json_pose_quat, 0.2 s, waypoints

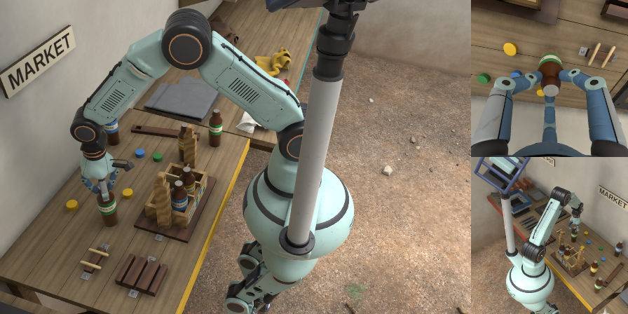R 501 168 148, 0 0 -100, 33 95 0, 29, tips 0 -22 147, 22 13 147, -18 11 147. Base. Camera -21 805 1041, 15 -71 -69, -96 -28 8
{"arm": {"position": [0.501, 0.168, 0.148], "rotation": [0.001, -0.165, -0.986, 0.000], "gripper": 0.029, "thumb": [0.000, -0.022, 0.147], "index": [0.022, 0.013, 0.147], "middle": [-0.018, 0.011, 0.147]}, "base": [0.000, 0.000, 0.000]}

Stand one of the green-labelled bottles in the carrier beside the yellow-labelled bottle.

{"arm": {"position": [0.501, 0.167, 0.153], "gripper": 0.012, "thumb": [0.000, -0.013, 0.143], "index": [0.011, 0.006, 0.142], "middle": [-0.010, 0.006, 0.142]}}
